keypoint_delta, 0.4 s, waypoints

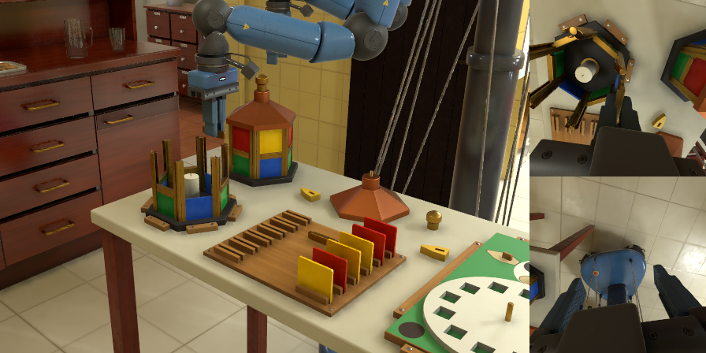R 40 321 1689, 0 100 0, 31 0 95, 94. L -98 370 1162, 0 100 0, 66 0 75, 9. Base. Camera 526, 0 38 93, 100 -1 0

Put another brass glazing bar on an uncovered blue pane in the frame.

R500500500 L500531499495500495507500508 B500500500
